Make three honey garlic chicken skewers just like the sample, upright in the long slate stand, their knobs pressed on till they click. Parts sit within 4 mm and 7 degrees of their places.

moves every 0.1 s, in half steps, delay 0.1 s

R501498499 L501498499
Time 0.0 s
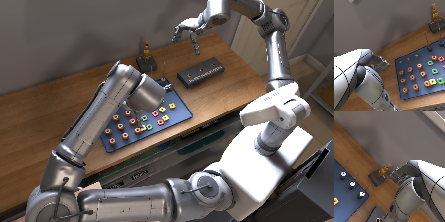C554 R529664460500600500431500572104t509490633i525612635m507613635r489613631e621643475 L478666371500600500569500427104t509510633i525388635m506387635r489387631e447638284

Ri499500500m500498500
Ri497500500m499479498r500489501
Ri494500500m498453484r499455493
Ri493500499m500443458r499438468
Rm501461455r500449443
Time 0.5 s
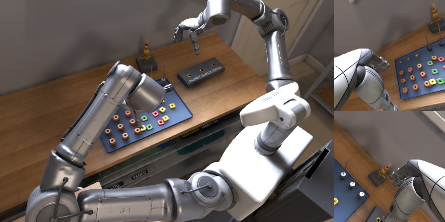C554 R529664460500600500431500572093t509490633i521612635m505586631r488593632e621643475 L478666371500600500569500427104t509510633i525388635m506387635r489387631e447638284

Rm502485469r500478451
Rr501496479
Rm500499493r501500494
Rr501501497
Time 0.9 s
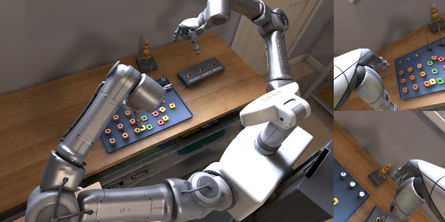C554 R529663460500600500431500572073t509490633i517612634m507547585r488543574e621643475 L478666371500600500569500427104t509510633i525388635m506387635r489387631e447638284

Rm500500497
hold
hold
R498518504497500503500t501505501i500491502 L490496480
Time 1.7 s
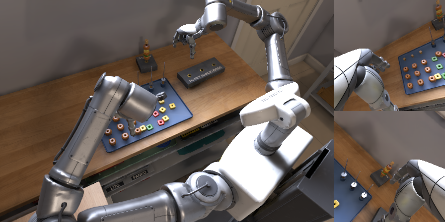C554 R527674462496600496432500573055t510501634i516598636m507547580r489544571e623648477 L471665361500600500569500427104t509510633i525388635m506387635r489387631e450640272

R483594523489502512500t502509495i500491492 L444486405
R483596526489504512500t502509492i500491490 L443488404
R483596526491504514500t502509490i500491493 L443486404
R482598525491502514500t502509493i500491497 L443486404e604492412
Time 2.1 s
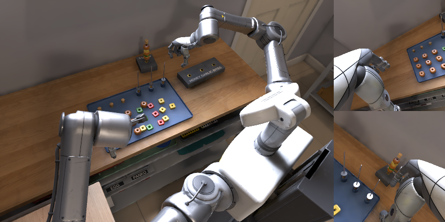C554 R522694467487598488433501575035t513514628i516584625m507547580r489544571e627661479 L459662340500600500569500427104t509510633i525388635m506387635r489387631e469640242

R482596525491502514500t502510496i500496499 L443488406
R482590525491502511500t502508499i501496500 L443488406
R482580522491502511500i500497500 L445488409
R488556514494502508500t499502502i501491497m500500499r500500499 L461490433
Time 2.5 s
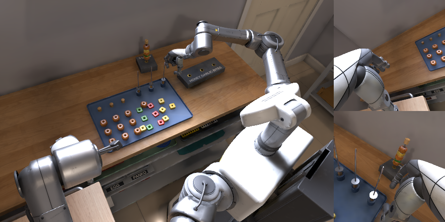C554 R517717472478595480434501575020t515525622i517576624m507547580r489544571e630676480 L445659317500600500569500427104t509510633i525388635m506387635r489387631e494639224

R495534510497502506500t499494500i500499500m500501500r500499500 L477494456e498526491
R497522506498502504500t500497499m500500501 L483496467e466556495
R497520506t500502499m500500501r500500501 L485496471e450572502
R498516504500500503500t501511498i501492498m500500499r500501500 L484494474e449568509
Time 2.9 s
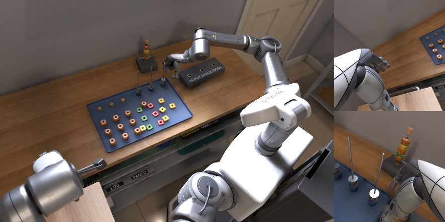C554 R515722474475594478435500576022t515522622i517575623m507547580r489543571e631680480 L441659309500600501569500427104t509510633i525388635m506387635r489387631e493645222

R499510501t502521494i504480492m500500496r500500497 L488494481e454552515
R501504501499502501500t500501500i500502501m500500501r500500501 Le467532514
Rt499493502i498510503m500500502r500500501
hold
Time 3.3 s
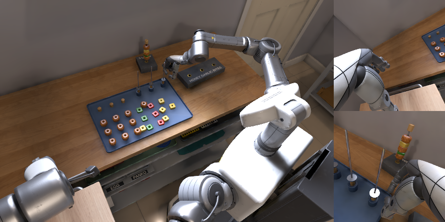C554 R515725474474594478436500576007t517533621i519567622m507547579r489543571e631681480 L438658306500600501569500427104t509510633i525388635m506387635r489387631e484657224

hold
R501498499
hold
R501498499 L504496499
L506496497
hold
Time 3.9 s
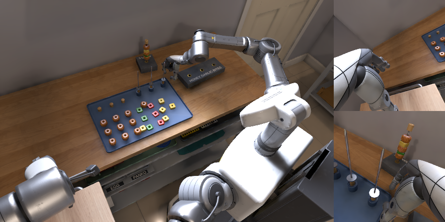C554 R515725474474594478436500577018t516527622i517575623m507547580r489543571e631681480 L438658306500600500569500427104t509510633i525388635m506387635r489387631e484657224

hold
hold
R495512491t500504500i500497500
R487524482501498501500t501505500i501495500
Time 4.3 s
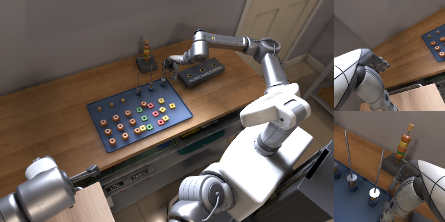C554 R515725474474594478436500577018t516527622i517575623m507547580r489543571e631681480 L439658306500600500569500427104t509510633i525388635m506387635r489387631e484657224

R480526478t501505500
R479518476t500504499i500496499m500500499
R483508481t501514496i502487495m500500497r500500497
R489502488t500502500i500499500m499500500r500499500
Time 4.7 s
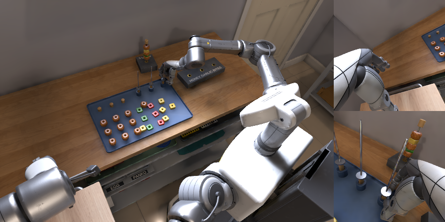C554 R510730469474594478435500576008t517533622i518569623m507547580r489544571e626685480 L438658306500600500569500428104t509510633i525388635m506387635r489387631e484657224

R497498494499500501500t499497501m500500501r500500501
Rt499493502i499506503m500500502
R503498500i499502501
Rt500499500
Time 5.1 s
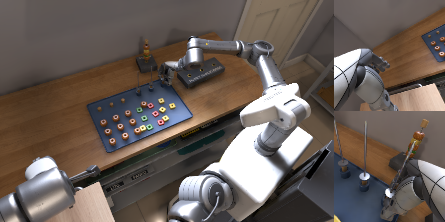C554 R509730468474594478435500576009t517532622i518569624m507547580r489543571e624686480 L439658306500600500569500427104t509510633i525388635m506387635r489387631e484657224

hold
hold
hold
hold
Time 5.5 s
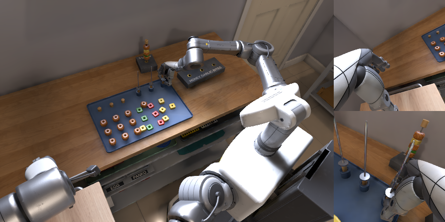C554 R509730468474594478435500576009t517533622i518569624m507547580r489543572e624686480 L438658306500600500569500428104t509510633i525388635m506387635r489387631e484657224

hold
hold
hold
hold
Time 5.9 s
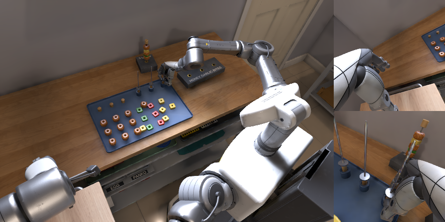C554 R509730468474594478435500576009t517533622i518569624m507547580r489543572e624686480 L438658306500600500569500427104t509510633i525388635m506387635r489387631e484657224

Rt500503500i500496500
Rt501505500i501495500
Ri501495500
Rt501505500i501495500
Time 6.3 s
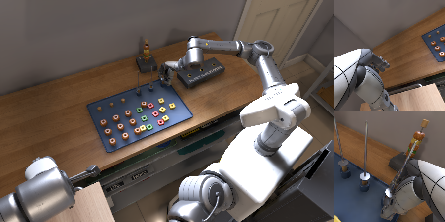C554 R509730468474594478435500576004t517536622i519566624m507547580r489543572e624686480 L438658306500600500569500427104t509510633i525388635m506387635r489387631e484657224

Rt501505500i501495500
Rt500501500i500499499
Rt500503498i500496497m500500499r500500499
Rt501507497i501492496m500500496r500500497
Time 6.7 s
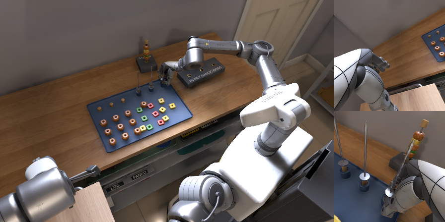C554 R509730468474594478435500576001t518538623i519563624m507547580r489543571e624686480 L439658306500600500569500427104t509510633i525388635m506387635r489387631e484657224

Rt501509497i502490496r500500497
Rt500509497m500500497r500500497
R503488500t501509497i501491496m500500497r500500497
R503470500t501509497m500500497r500500497
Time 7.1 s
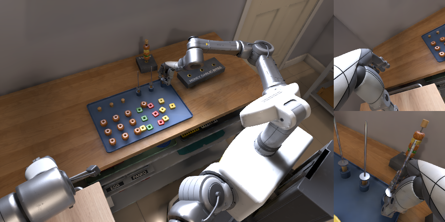C554 R509730468474594478435500576000t518539622i520562624m507547576r489544568e624686480 L438658306500600500569500427104t509510633i525388635m506387635r489387631e484657224

R507454502t501509497m500500497r500500497
R514444504t501509497m500500497r500501497
R532448512
R557460524t501509497m500500497r500501497
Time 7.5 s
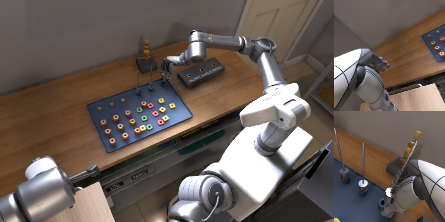C554 R511720469473594478435500576000t518539622i519562623m507547572r489544564e626681480 L438658306500600500569500427104t509510633i525388635m506387635r489387631e484657224

R578474532
R590486537t501509497m500501498r500501498
R593496537
R590498537
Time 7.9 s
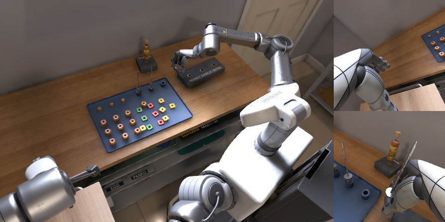C554 R527716476473594478435499576000t518539622i519562623m507548569r489545561e642675478 L439658306500600500569500427104t509510633i525388635m506387635r489387631e484657224

R580504532t501509497m500501499r500501499
R567510526
R546514518t501509497
R525516510t501509497
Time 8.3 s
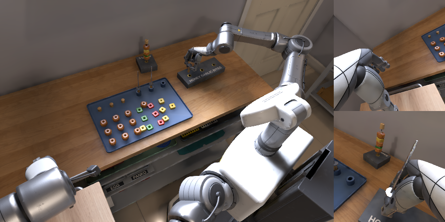C554 R543717483473594478435499576000t518539622i519562623m507549568r489546560e659671472 L439658306500600500569500427104t509510633i525388635m506387635r489387631e484657224

R510514505t501509497
R503510500t501509497
Rt501509497
Rt501509497
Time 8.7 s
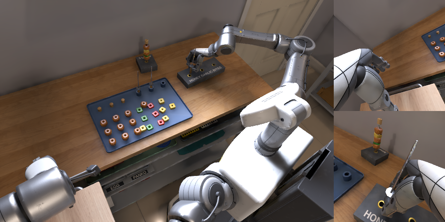C554 R545720484473594478435500576000t518539622i519562623m507549568r489546560e662670470 L439658306500600500569500428104t509510633i525388635m506387635r489387631e484657224

R501498499t500509497
Rt500509497
Rt500509497
R500500497501500499500t500509497
R499502493t500509497
R496504490503500500500t500509497
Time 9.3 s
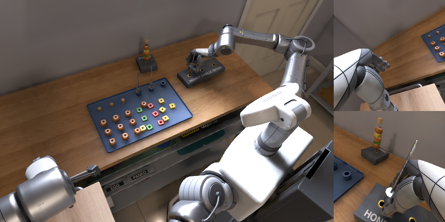C554 R545720484474594478435500576000t518539622i519562623m507549568r489546560e662671470 L439658306500600500569500427104t509510633i525388635m506387635r489387631e484657224

R495504491503500500500t500509497
R496504493503500500500t500509497
R500506494t500509497
R503506497t500509497
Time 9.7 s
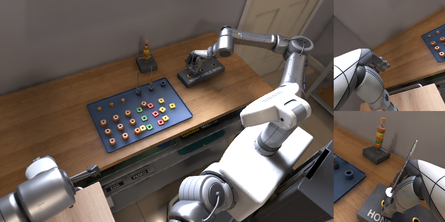C554 R544721482474594480435498576000t518539622i519562623m507549568r489546560e661671471 L439658306500600500569500427104t509510633i525388635m506387635r489387631e484657224

R503508500t500509497
R501510499t500509497
R501510499t500510497
R501510499t500510497
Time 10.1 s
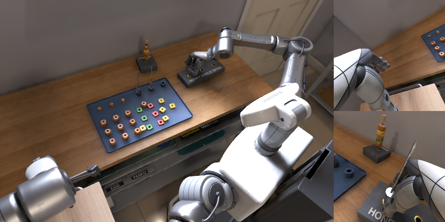C554 R544724482474594480435498576000t518539622i519562623m507549568r489546560e661672471 L439658306500600500569500427104t509510633i525388635m506387635r489387631e484657224

R503510500t500509497
R501510499t500509497
R501510499t500509497
R501510499t500509496
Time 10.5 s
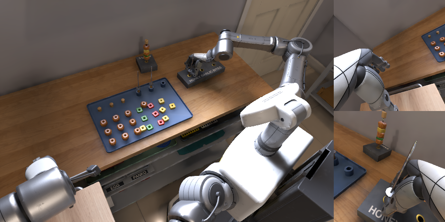C554 R544726482474594480435498576000t518539622i519562624m507549568r489546560e661673471 L439658306500600500569500427104t509510633i525388635m506387635r489387631e484657224

R500510500t500509496
R500510500t500509497
R503510500t500510497
R503508500t500510497
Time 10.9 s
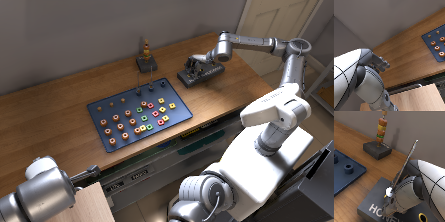C554 R544729482474594480435498576000t518539622i519562623m507549568r489546560e660674471 L439658306500600500569500427104t509510633i525388635m506387635r489387631e484657224

R501504499t500510496
R501502499t500509497
Rt500510497
Rt500509497
Rt500506498i501495498
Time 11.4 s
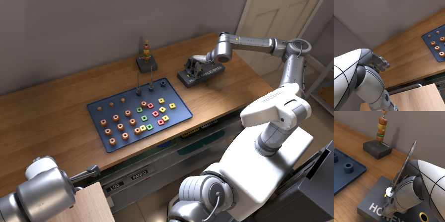C554 R544729482474594480435498576000t518539622i519562623m507549568r489546560e661675471 L439658306500600500569500427104t509510633i525388635m506387635r489387631e484657224

R501504499t500501500i500499500
Rt500499500i500501500
hold
Rt500499500i500501500
R503502500t500499500i500502500
Rt499496500i499505500
R503500500t498491501i498510501m500499504r500498504
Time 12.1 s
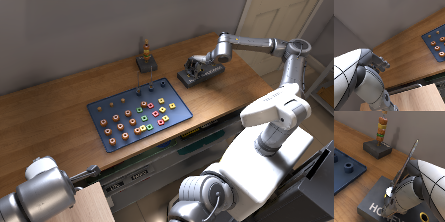C554 R544730482474594480435498576002t518537621i519563623m507549568r489546560e660675471 L439658306500600500569500427104t509510633i525388635m506387635r489387631e484657224

R504496502t498486501i498515501m500499506r500499505
R512486508t497483501i498516501m500500506r500499507
R518470511t497486500i498512499m500500506r500499506
R512438508t500497500i500501500m500499506r500499505
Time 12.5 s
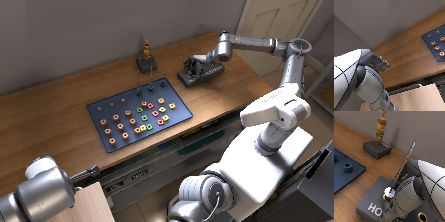C554 R545728483474594480435498576023t515524622i517578624m507548574r489545565e661674471 L439658306500600500569500427104t509510633i525388635m506387635r489387631e484657224

R506410503t501504500i501496500r500499503
R501394499t501506500i501495500r500499502
R499390496i500497500m500500501e492460500
R491394490e480464505
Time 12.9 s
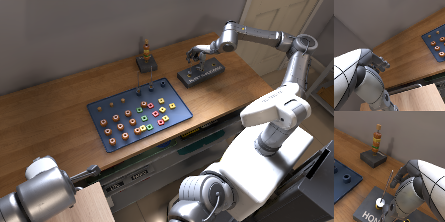C554 R546711484474594480435498576024t515522622i517578623m507547579r489543571e663667469 L439658306500600500569500428104t509510633i525388635m506387635r489387631e484657224

R477412475500498500500
R454456450500494500500
R434496430500494500500
R428524423497494500500
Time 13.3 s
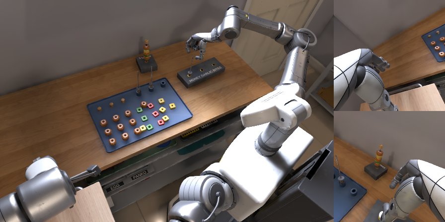C554 R541694478474595480434498575022t515524622i517577623m507547580r489543571e656662472 L439658306500600500569500428104t509510633i525388635m506387635r489387631e484657224

R429534421499494501500
R430536423500492500500
R432534424500492500500
R430534426500494500500
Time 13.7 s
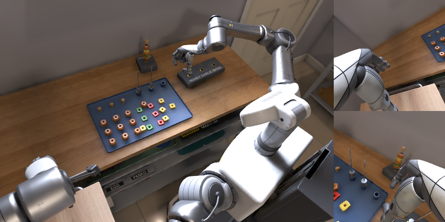C554 R525701462476594478430499572022t515524622i517577623m507547580r489543571e638668478 L439658306500600500569500427104t509510633i525388635m506387635r489387631e484657224

R427536428499494501500
R424536431499494501500
R423536432500494500500
R421536436500494500500
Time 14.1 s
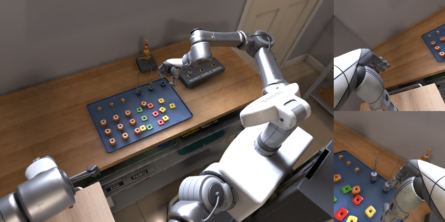C554 R509709446477594476427500568022t515524622i517577623m507547580r489543571e616674480 L438658306500600500569500428104t509510633i525388635m506387635r489387631e484657224

R417536440499494501500
R415534445500494503500
R416536449500494503500
R417534453500494503500
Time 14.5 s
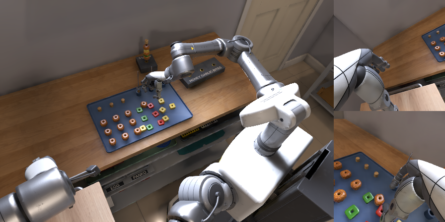C554 R490717432479594474424500565022t515524622i517577623m507547580r489543571e593680477 L438658306500600500569500428104t509510633i525388635m506387635r489387631e484657224

R423530462500494500500
R436522471500496500500
R454516482500498503500
R474508492
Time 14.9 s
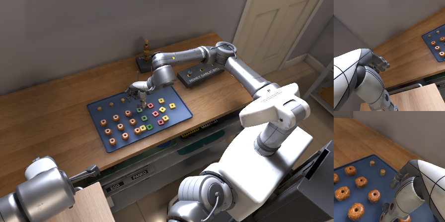C554 R473724423481594473421501561022t515524622i517577623m507547580r489543571e576684470 L438658306500600500569500428104t509510633i525388635m506387635r489387631e484657224

R487504498
R496500498
hold
hold
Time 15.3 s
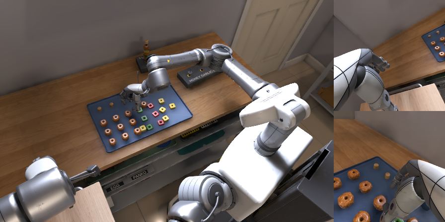C554 R469726422480594473421500561022t515524622i517577623m507547580r489543571e573685468 L439658306500600500569500427104t509510633i525388635m506387635r489387631e484657224

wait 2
R504498502
hold
R504498502
hold
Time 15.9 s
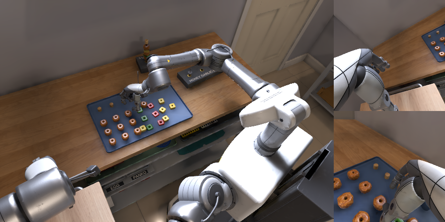C554 R469725422479594473421500561022t515524622i517577623m507547580r489543571e573685468 L438658306500600500569500427104t509510633i525388635m506387635r489387631e484657224

hold
R500516492
R498532486
R495540486500502500500
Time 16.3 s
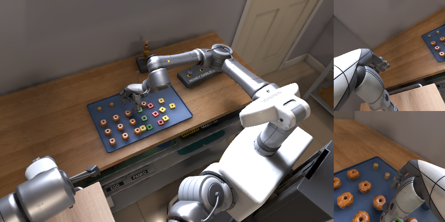C554 R469727422479594473421500561022t515524622i517577623m507547580r489543571e573686468 L439658306500600500569500427104t509510633i525388635m506387635r489387631e484657224

R496536487
R496528490
R499514496
R501504499
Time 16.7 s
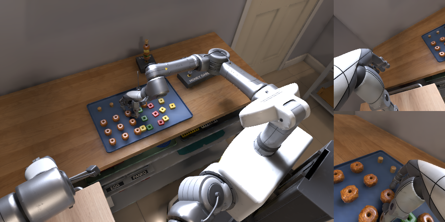C554 R468735419479594473421500562022t515524622i517577623m507547580r489543571e571690466 L438658306500600500569500428104t509510633i525388635m506387635r489387631e484657224

hold
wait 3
Rt500501500i500498500
Rt501504500i501495500
hold
